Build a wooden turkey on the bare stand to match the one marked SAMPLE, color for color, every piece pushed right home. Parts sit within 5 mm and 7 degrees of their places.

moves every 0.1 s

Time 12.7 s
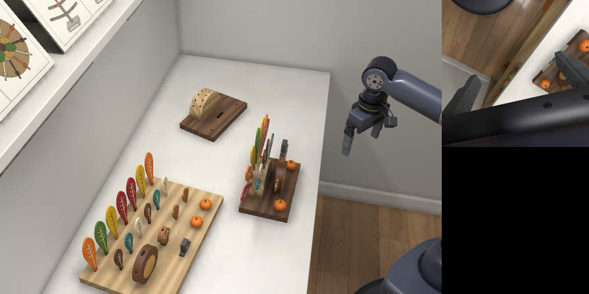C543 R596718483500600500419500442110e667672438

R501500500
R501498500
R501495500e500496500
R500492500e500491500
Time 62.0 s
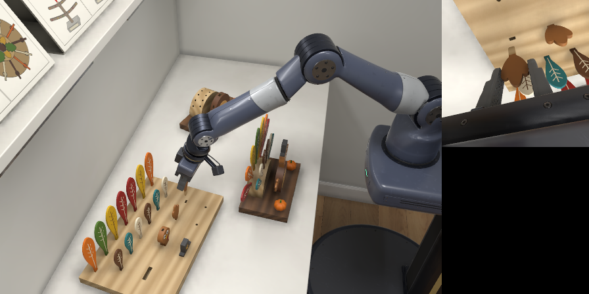C543 R472751482472596509463498407037e558646484

R516482545492501503500
R517485548491502504500
R517488548491502504500
R518488549491502505500
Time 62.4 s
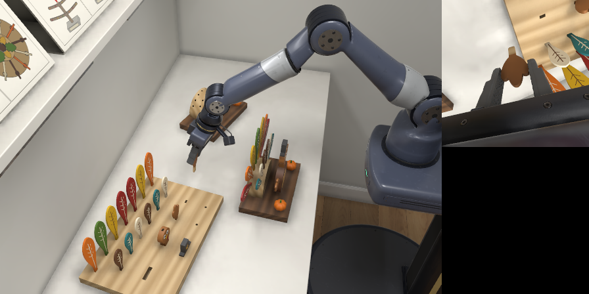C543 R479744502466594498461484409037e565635498

R517489549490502505500
R517489548489502505500
R517490548489502505500
R517490549489502506500
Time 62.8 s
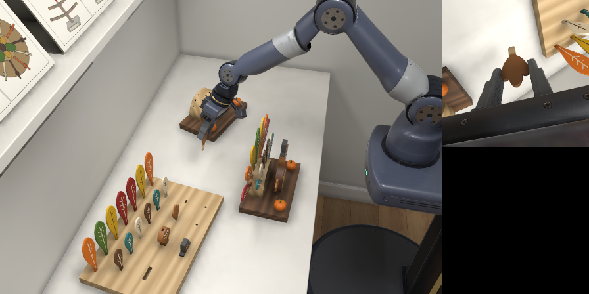C543 R487740523459590485460467414037e571630513

R517491548489502506500
R517491548488502506500
R517492549488502506500
R516493548488502506500
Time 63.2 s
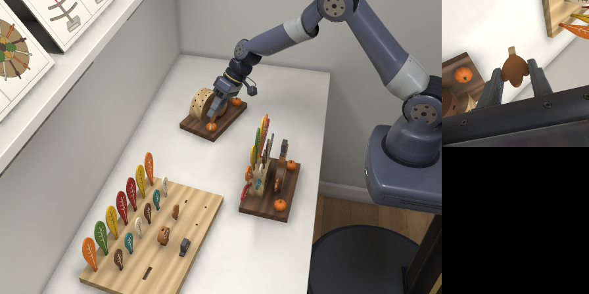C543 R494737544450582471461449423037e577631529

R516493549488502506500
R517493549488502506500
R517494550488502506500
R517496550488502505500
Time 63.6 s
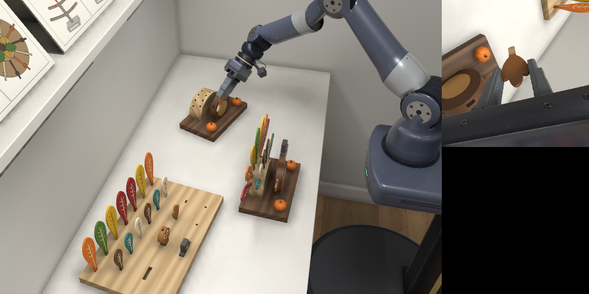C543 R500734562443572460464435433037e582638545

R517497550489502505500
R517498548490502505500
R516501549490502505500
R516504549490502505500
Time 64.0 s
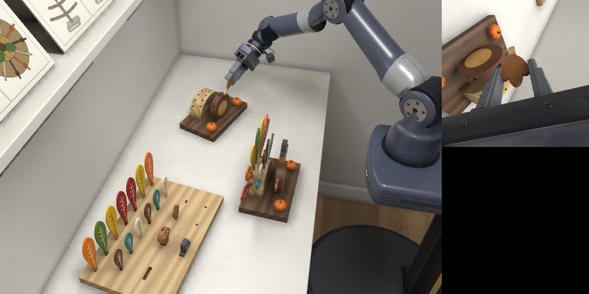C543 R509733587436559450468421447037e588651560

R515509548491502505500
R513515544492502505500
R509523532493502504500
R504526519495501503500
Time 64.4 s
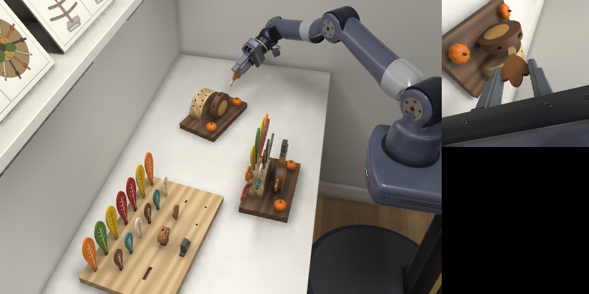C543 R514739604432549446472414458037e592675571

R499521507497501502500
R498515500498501501500
R499507498
hold
